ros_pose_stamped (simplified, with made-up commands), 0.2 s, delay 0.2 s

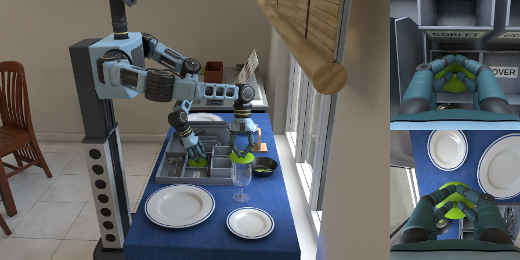R 559 -331 975, 0 -24 -97, -100 0 0, 0, tips 19 -5 131, 19 8 131, -19 11 131, -19 -11 131. L 377 -59 800, 43 2 -90, 0 -100 -2, 0, tips 19 6 130, 19 -7 131, -19 -11 132, -19 11 131. Base. Camera 523 -1453 1591, -11 90 -42, 99 10 -4
right_pose: {position: {x: 0.5589, y: -0.3307, z: 0.9751}, orientation: {x: 0.701, y: -0.703, z: 0.085, w: 0.085}}
right_gripper: {position: 0.0000}
right_thumb: {thumb_x: 0.0186, thumb_y: -0.0048, thumb_z: 0.1307}
right_index: {index_x: 0.0186, index_y: 0.0084, index_z: 0.1306}
right_middle: {middle_x: -0.0186, middle_y: 0.0111, middle_z: 0.1314}
right_ring: {ring_x: -0.0186, ring_y: -0.0111, ring_z: 0.1314}
left_pose: {position: {x: 0.3774, y: -0.0589, z: 0.8002}, orientation: {x: -0.976, y: 0.001, z: -0.220, w: 0.010}}
left_gripper: {position: 0.0000}
left_thumb: {thumb_x: 0.0186, thumb_y: 0.0061, thumb_z: 0.1305}
left_index: {index_x: 0.0186, index_y: -0.0070, index_z: 0.1305}
left_middle: {middle_x: -0.0186, middle_y: -0.0113, middle_z: 0.1315}
left_ring: {ring_x: -0.0186, ring_y: 0.0110, ring_z: 0.1315}
base: {forward: 0.0000, left: 0.0000, turn_left: 0.000}

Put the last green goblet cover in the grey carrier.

right_pose: {position: {x: 0.5499, y: -0.3235, z: 0.9750}, orientation: {x: 0.701, y: -0.703, z: 0.085, w: 0.085}}
right_thumb: {thumb_x: 0.0186, thumb_y: -0.0032, thumb_z: 0.1299}
right_index: {index_x: 0.0186, index_y: 0.0049, index_z: 0.1294}
right_middle: {middle_x: -0.0186, middle_y: 0.0040, middle_z: 0.1288}
right_ring: {ring_x: -0.0186, ring_y: -0.0040, ring_z: 0.1288}
left_pose: {position: {x: 0.3774, y: -0.0593, z: 0.7987}, orientation: {x: -0.976, y: 0.001, z: -0.220, w: 0.009}}
left_thumb: {thumb_x: 0.0186, thumb_y: 0.0045, thumb_z: 0.1303}
left_index: {index_x: 0.0186, index_y: -0.0039, index_z: 0.1292}
left_middle: {middle_x: -0.0186, middle_y: -0.0047, middle_z: 0.1289}
left_ring: {ring_x: -0.0186, ring_y: 0.0050, ring_z: 0.1295}
